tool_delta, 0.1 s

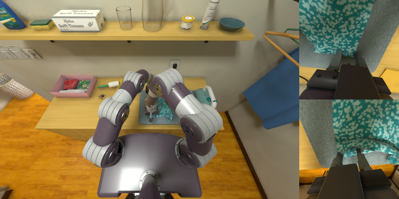R 17 748 323, 3 100 1, 99 -3 12, 46. L 19 748 514, 3 100 0, -100 3 9, 46. Base. Head 0 57. Camera 1678, 0 84 54, 100 0 0

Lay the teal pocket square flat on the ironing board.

R500500502 L500500502 B500500500
